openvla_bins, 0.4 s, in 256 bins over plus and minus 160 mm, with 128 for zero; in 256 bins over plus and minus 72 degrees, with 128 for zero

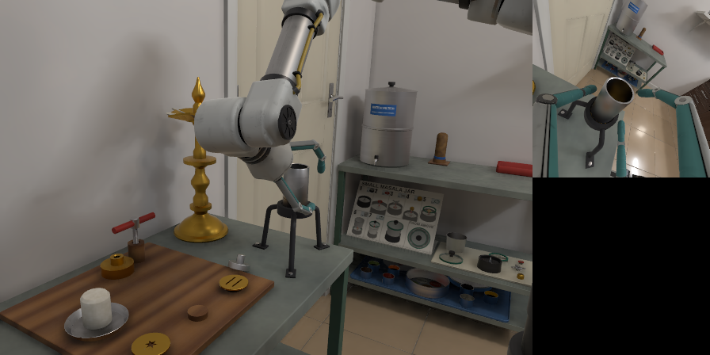R 80 16 846, 47 32 82, 84 13 -53, 85, tips 0 -60 200, 37 22 199, -38 22 199. Camera 400, 2 -96 -27

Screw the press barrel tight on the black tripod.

126 123 128 113 125 138 117 128 133 128 128 128 128 128 128 128
